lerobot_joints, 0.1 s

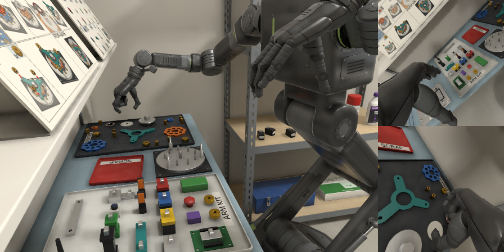R joints 12 56 3 87 71 -65 -25, 469 -490 808, 1 0 -100, 95 32 0, 38, tips 15 11 114, 15 83 115, 6 44 74, -10 40 66, -21 39 60. L joints 62 89 -27 144 96 -77 33, 302 261 1053, -1 0 -100, -91 41 1, 96, tips 15 12 123, 21 -106 124, 4 -106 125, -13 -107 122, -28 -104 102. Torso joints 260. Base. Camera 648 648 1185, -34 -86 -38, -92 38 -4
{"right_j1.pos": 12.4, "right_j2.pos": 56.4, "right_j3.pos": 3.5, "right_j4.pos": 87.0, "right_j5.pos": 70.5, "right_j6.pos": -65.5, "right_j7.pos": -25.0, "right_grip.pos": 39, "right_thumb_x.pos": 15.2, "right_thumb_y.pos": 10.7, "right_thumb_z.pos": 114.0, "right_index_x.pos": 14.6, "right_index_y.pos": 83.0, "right_index_z.pos": 114.6, "right_middle_x.pos": 6.1, "right_middle_y.pos": 43.9, "right_middle_z.pos": 74.5, "right_ring_x.pos": -10.1, "right_ring_y.pos": 39.9, "right_ring_z.pos": 65.9, "right_little_x.pos": -21.1, "right_little_y.pos": 38.6, "right_little_z.pos": 59.6, "left_j1.pos": 62.4, "left_j2.pos": 89.4, "left_j3.pos": -27.4, "left_j4.pos": 143.8, "left_j5.pos": 95.7, "left_j6.pos": -77.3, "left_j7.pos": 33.3, "left_grip.pos": 100, "left_thumb_x.pos": 15.0, "left_thumb_y.pos": 12.0, "left_thumb_z.pos": 123.1, "left_index_x.pos": 21.1, "left_index_y.pos": -105.7, "left_index_z.pos": 124.2, "left_middle_x.pos": 4.0, "left_middle_y.pos": -106.2, "left_middle_z.pos": 125.3, "left_ring_x.pos": -12.5, "left_ring_y.pos": -106.9, "left_ring_z.pos": 121.5, "left_little_x.pos": -28.1, "left_little_y.pos": -104.4, "left_little_z.pos": 102.2, "t1.pos": 260.4, "forward.pos": 0.0, "left.pos": 0.0, "turn_left.pos": 0.0}

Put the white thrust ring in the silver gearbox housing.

{"right_j1.pos": 13.6, "right_j2.pos": 56.5, "right_j3.pos": 3.0, "right_j4.pos": 84.9, "right_j5.pos": 71.8, "right_j6.pos": -66.1, "right_j7.pos": -27.4, "right_grip.pos": 39, "right_thumb_x.pos": 15.1, "right_thumb_y.pos": 10.6, "right_thumb_z.pos": 114.5, "right_index_x.pos": 14.5, "right_index_y.pos": 83.1, "right_index_z.pos": 114.6, "right_middle_x.pos": 6.1, "right_middle_y.pos": 43.5, "right_middle_z.pos": 75.0, "right_ring_x.pos": -9.5, "right_ring_y.pos": 40.2, "right_ring_z.pos": 65.6, "right_little_x.pos": -20.7, "right_little_y.pos": 38.6, "right_little_z.pos": 59.4, "left_j1.pos": 62.4, "left_j2.pos": 89.4, "left_j3.pos": -27.4, "left_j4.pos": 143.8, "left_j5.pos": 95.7, "left_j6.pos": -77.3, "left_j7.pos": 33.3, "left_grip.pos": 100, "left_thumb_x.pos": 15.0, "left_thumb_y.pos": 12.0, "left_thumb_z.pos": 123.1, "left_index_x.pos": 21.1, "left_index_y.pos": -105.7, "left_index_z.pos": 124.2, "left_middle_x.pos": 4.0, "left_middle_y.pos": -106.2, "left_middle_z.pos": 125.3, "left_ring_x.pos": -12.6, "left_ring_y.pos": -106.9, "left_ring_z.pos": 121.5, "left_little_x.pos": -28.2, "left_little_y.pos": -104.4, "left_little_z.pos": 102.2, "t1.pos": 260.4, "forward.pos": 0.0, "left.pos": 0.0, "turn_left.pos": 0.0}
